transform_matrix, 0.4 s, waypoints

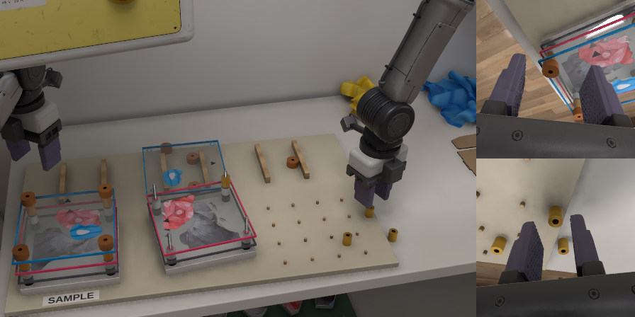R -18 -487 864, 0 0 -100, 26 -97 0, 31. L 164 76 966, 0 0 -100, -71 -71 0, 56. Base. Camera -801 46 1628, 76 -26 -60, -33 -94 0
right matrix: 0.966 0.258 0.003 -0.018 0.258 -0.966 0.004 -0.487 0.004 -0.003 -1.000 0.864; gripper: 0.031
left matrix: 0.707 -0.707 -0.003 0.164 -0.707 -0.707 -0.004 0.076 0.001 0.005 -1.000 0.966; gripper: 0.056
base: 0.000 0.000 0.000

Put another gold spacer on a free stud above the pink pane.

right matrix: 0.966 0.258 0.003 -0.019 0.258 -0.966 0.003 -0.487 0.003 -0.002 -1.000 0.842
left matrix: 0.707 -0.707 -0.003 0.164 -0.707 -0.707 -0.004 0.076 0.001 0.005 -1.000 0.965
